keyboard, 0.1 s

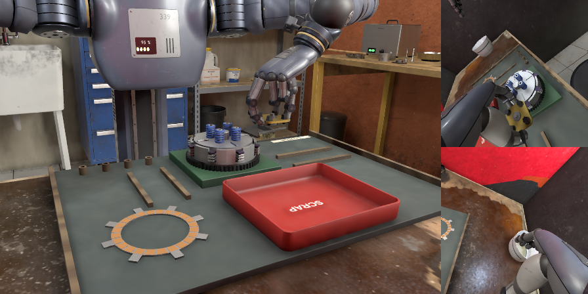R -341 -29 505, 0 100 0, 1 0 -100, 96, tips 15 -12 123, 21 106 124, 4 106 125, -13 107 122, -28 104 102. L 101 165 696, -2 100 -1, 90 2 44, 47, tips 15 -15 125, 24 -77 125, 6 -77 125, -10 -43 56, -22 -42 51. Camera 268, 1 31 95, 100 -2 0

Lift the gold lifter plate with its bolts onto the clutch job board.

L> d18 f11 w5 x15
